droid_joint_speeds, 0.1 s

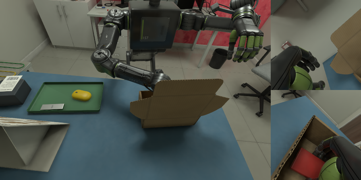R joints 76 16 -78 74 97 -61 -37, 514 56 818, 0 3 -100, 4 100 3, 51, tips 14 8 124, 21 74 125, 4 75 125, -12 76 122, -27 71 109. L joints 95 64 -59 122 67 -73 45, 492 216 1100, 41 -11 -91, -88 23 -42, 33, tips 15 -23 124, 21 -71 126, 4 -71 126, -13 -72 122, -27 -74 109. Torso joints 311. Base. Camera 883 -204 1367, -68 10 -73, 10 99 4

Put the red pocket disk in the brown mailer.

[0.00, 0.00, 0.00, 0.00, 0.00, 0.00, 0.00, 0.62, -0.008, -0.080, 0.000, 0.010, 0.030, 0.010, 0.000, 0.020, 0.010, 0.005, 0.014, 0.001, 0.000, 0.000, 0.000, 0.00, 0.00, 0.00, 0.00, 0.00, 0.00, 0.00, 0.66, 0.000, 0.000, 0.000, 0.000, 0.000, 0.000, 0.000, 0.000, 0.000, 0.000, 0.000, 0.000, 0.000, 0.000, 0.000, 0.000, 0.000, 0.000, 0.00]
